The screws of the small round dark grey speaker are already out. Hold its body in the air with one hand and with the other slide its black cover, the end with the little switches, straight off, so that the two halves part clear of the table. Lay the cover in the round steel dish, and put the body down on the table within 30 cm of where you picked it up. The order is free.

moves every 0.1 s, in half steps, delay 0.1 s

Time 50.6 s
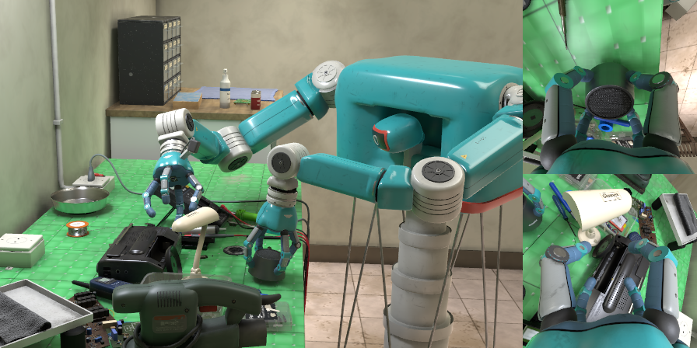C514 R459607608504568427402518511070t500458623i541500623m500541623r459500623e486596708 L509629597484599498588515545061t500536622i537500622m500462622r462500622e584582570

hold
L502500501
L502504501
L502508501
L502508501
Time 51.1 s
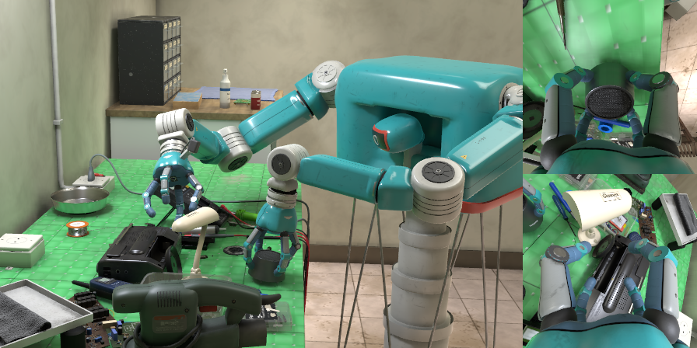C514 R459607608504568427402518511070t500458623i541500623m500541623r459500623e486596708 L509630597484599498588515545061t500537622i537500622m500462622r462500622e584582570

L502496501
hold
hold
hold
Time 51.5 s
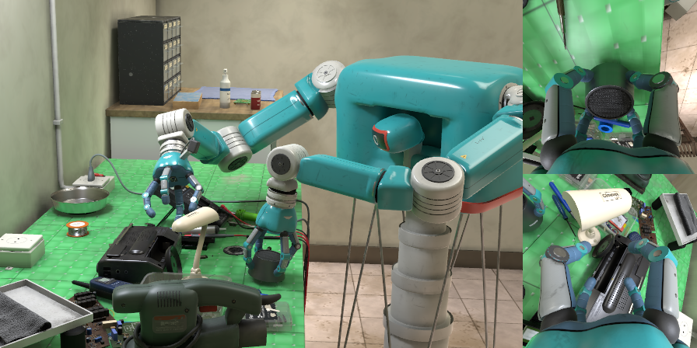C514 R459607608504568427402518511070t500458623i541500623m500541623r459500623e486596708 L509630597485599498588514545061t500536622i537500622m500462622r462500622e584582570

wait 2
Rt500519500i503500500m500486501r482500500
Rt500522500m500487502
Rm500486501r483500500
Rm500485499r492500499
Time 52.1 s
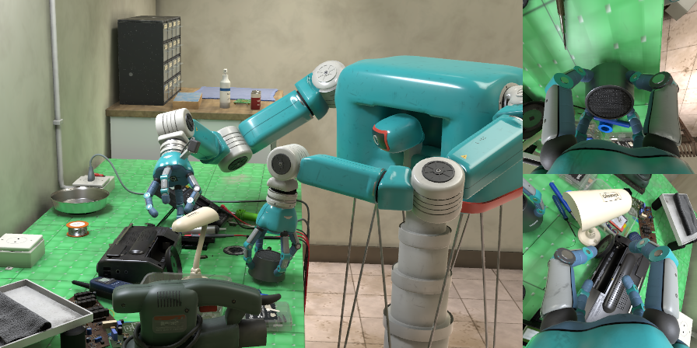C514 R459607608504568427402518511048t500472624i543500623m500533624r447500624e486596708 L509630597484599498588515545061t500536622i537500622m500462622r462500622e584582570

hold
hold
hold
hold
